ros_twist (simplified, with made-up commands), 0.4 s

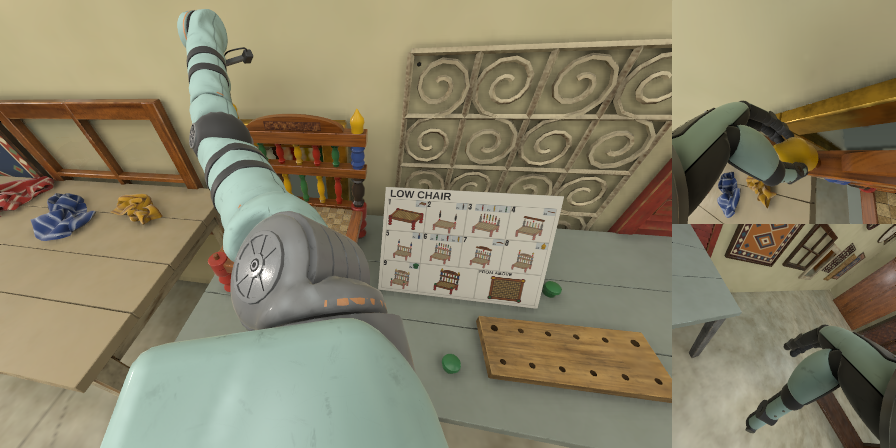R 534 -212 399, -1 0 -100, 100 0 -1, 81, tips 13 -10 103, 18 89 104, 3 90 105. L -148 882 447, -1 0 -100, 32 -95 0, 29, tips 13 -17 105, 20 -59 105, 6 -59 105. Base. Head 81 43. Camera 41 85 710, 6 72 -69, 99 -15 -7

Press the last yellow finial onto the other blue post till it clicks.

right_twist: {linear: {x: 0.000, y: 0.000, z: 0.000}, angular: {x: 0.00, y: 0.00, z: 0.00}}
right_gripper: {position: 0.081}
right_thumb: {thumb_x: 0.000, thumb_y: 0.000, thumb_z: 0.000}
right_index: {index_x: 0.000, index_y: 0.000, index_z: 0.000}
right_middle: {middle_x: 0.000, middle_y: 0.000, middle_z: 0.000}
left_twist: {linear: {x: -0.002, y: -0.003, z: -0.007}, angular: {x: 0.00, y: 0.00, z: 0.00}}
left_gripper: {position: 0.014}
left_thumb: {thumb_x: 0.000, thumb_y: 0.000, thumb_z: 0.000}
left_index: {index_x: 0.000, index_y: 0.000, index_z: 0.000}
left_middle: {middle_x: 0.000, middle_y: 0.000, middle_z: 0.000}
cmd_vel: {linear: {x: 0.000, y: 0.000}, angular: {z: 0.000}}
head: {pan: 0.00, tilt: 0.00}
